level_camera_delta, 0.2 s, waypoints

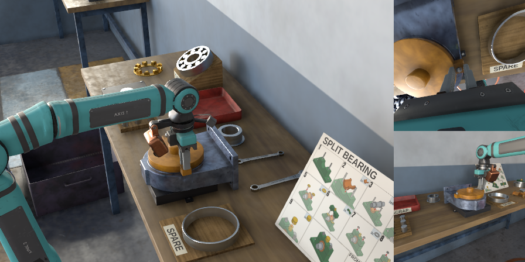R -78 923 1399, 0 100 0, 33 0 -95, 21. Camera 1054, -2 50 86, 100 5 0

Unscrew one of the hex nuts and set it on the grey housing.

R500500500500530500500
